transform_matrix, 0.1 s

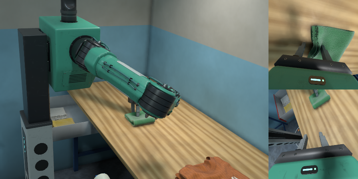R 395 -255 1007, -1 64 -77, 94 -26 -22, 42. L 523 131 819, -1 -18 -98, -3 -98 18, 56. Base. Camera -367 -1408 1696, 46 81 -37, 88 -47 6
right matrix: 0.344 0.939 -0.007 0.395 0.724 -0.261 0.638 -0.255 0.597 -0.225 -0.770 1.007; gripper: 0.042
left matrix: 0.999 -0.033 -0.007 0.523 -0.033 -0.984 -0.177 0.131 -0.001 0.177 -0.984 0.819; gripper: 0.056
base: 0.000 0.000 0.000

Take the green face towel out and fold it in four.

right matrix: 0.344 0.939 -0.007 0.395 0.724 -0.261 0.639 -0.255 0.598 -0.225 -0.770 1.006
left matrix: 0.999 -0.031 -0.008 0.522 -0.032 -0.985 -0.171 0.132 -0.002 0.172 -0.985 0.817; gripper: 0.055
